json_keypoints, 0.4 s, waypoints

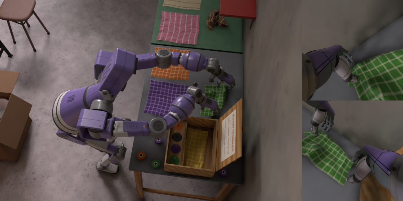R 682 95 842, 0 0 -100, 100 -1 0, 54, tips 15 12 125, 21 81 125, 4 81 126, -13 82 121. L 774 278 823, 1 0 -100, -100 0 -1, 52, tips 15 -13 124, 21 -80 125, 4 -80 126, -12 -81 121. Base. Camera 481 -859 2583, -7 49 -87, 99 14 -1
{"right": {"points": [681.6, 95.0, 961.9, 644.7, 95.5, 841.9, 718.6, 95.1, 842.0], "thumb": [15.0, 12.4, 124.5], "index": [21.2, 81.2, 125.3], "middle": [4.0, 81.3, 125.5], "ring": [-12.7, 81.6, 121.4]}, "left": {"points": [773.7, 278.1, 943.2, 738.2, 278.3, 823.0, 810.5, 278.0, 823.4], "thumb": [15.2, -13.2, 124.4], "index": [20.7, -80.4, 125.1], "middle": [4.2, -80.5, 125.5], "ring": [-12.4, -80.8, 121.4]}, "base": [0.0, 0.0, 0.000]}

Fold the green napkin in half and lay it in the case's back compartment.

{"right": {"points": [680.5, 100.0, 958.2, 644.3, 99.1, 838.0, 718.3, 99.3, 838.5], "thumb": [15.2, 11.6, 124.3], "middle": [4.1, 81.9, 125.6], "ring": [-12.7, 81.6, 121.3]}, "left": {"points": [750.7, 279.3, 967.0, 714.0, 279.6, 847.1, 786.7, 279.3, 846.9], "thumb": [15.2, -12.5, 124.4], "index": [20.7, -80.2, 125.0], "middle": [4.3, -80.7, 125.5], "ring": [-12.5, -80.9, 121.4]}, "base": [0.0, 0.2, 0.000]}
